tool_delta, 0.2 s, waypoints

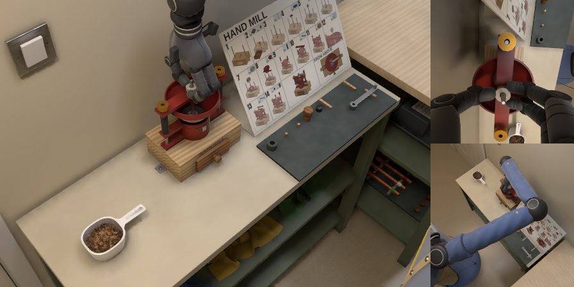R -54 884 882, 1 100 1, 67 0 -74, 17, tips 0 -22 159, 15 17 159, -15 17 159. Base. Camera 1095, 0 78 63, 100 0 0

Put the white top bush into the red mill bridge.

R500499500500500500506t500497499i500504500m500504500 B500500500
